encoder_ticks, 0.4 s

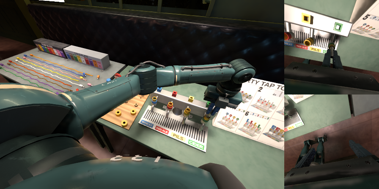R joints 9 111 12 121 -61 97 -147, 309 -368 384, 0 0 -100, 0 -100 0, 110. L joints 76 -3 -75 60 70 -96 66, 516 -58 175, -1 -1 -100, 11 -99 1, 9. Torso joints 435. Base. Head 32 45. Camera 99 43 586, 60 37 -71, 52 -85 0
2149,3311,2190,3425,1355,3149,380,110,2911,2012,1192,2725,2849,960,2801,9,435,0,0,2048,2407,2560

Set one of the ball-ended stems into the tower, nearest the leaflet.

2146,3312,2191,3424,1355,3147,379,110,2898,2010,1184,2721,2837,974,2799,0,435,0,0,2048,2407,2560
